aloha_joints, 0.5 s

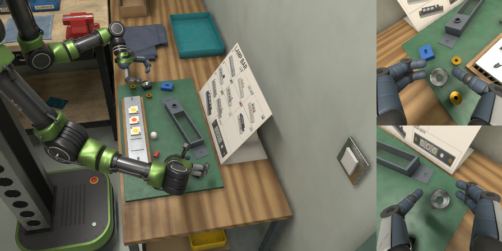R joints 25 19 67 53 -104 4, 629 -281 73, 65 45 -61, 66 -73 16, 64, tips 0 -41 146, 12 40 147, -12 40 147. L joints 24 -7 101 52 -107 7, 495 212 87, 68 -43 -60, -66 -71 -24, 43, tips 0 31 129, 12 -30 130, -12 -30 130. Torso joints 702. Base. Camera 446 -962 1058, 14 65 -74, 98 -18 3
[0.421, -0.116, 1.768, 0.907, -1.861, 0.129, 0.34, 0.000, 0.031, 0.129, 0.012, -0.030, 0.130, -0.012, -0.030, 0.130, 0.442, 0.333, 1.172, 0.917, -1.820, 0.076, 0.51, 0.000, -0.041, 0.146, 0.012, 0.040, 0.147, -0.012, 0.040, 0.147, 0.702, 0.000, 0.000, 0.000]

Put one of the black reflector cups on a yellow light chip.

[0.448, -0.106, 1.691, 0.947, -1.823, 0.176, 0.35, 0.000, 0.031, 0.129, 0.012, -0.030, 0.130, -0.012, -0.030, 0.130, 0.443, 0.340, 1.138, 0.914, -1.804, 0.057, 0.51, 0.000, -0.041, 0.145, 0.012, 0.040, 0.147, -0.012, 0.040, 0.147, 0.702, 0.000, 0.000, 0.000]
